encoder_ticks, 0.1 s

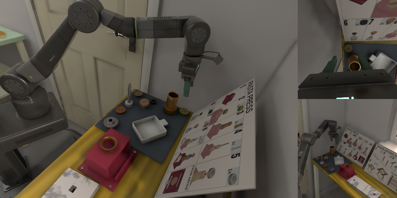R joints 37 53 29 -1 89 24, 584 -489 140, 10 -10 -99, -88 -48 -4, 67. Torso joints 266. Base. Camera 88 -800 515, 53 57 -63, 79 -61 11
2474,2656,2375,2038,3066,2323,67,266,0,0,2048

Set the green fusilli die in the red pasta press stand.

2476,2717,2330,2046,3052,2327,67,266,0,0,2048
